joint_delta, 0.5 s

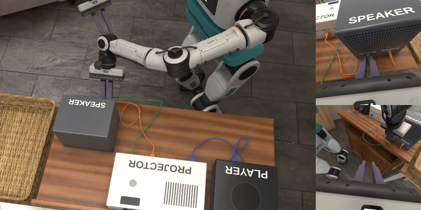R joints 53 54 -54 92 -69 75 -67, 471 -165 103, -4 72 -69, 100 5 0, 23. L joints 84 -1 -105 59 -123 93 120, 608 106 51, 37 52 -77, 82 -58 0, 11. Torso joints 347. Base. Camera 689 731 1258, -20 -40 -90, -89 46 -1

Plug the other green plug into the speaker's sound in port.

R500499500499500500500500 L499503494505490501507489 B500500500
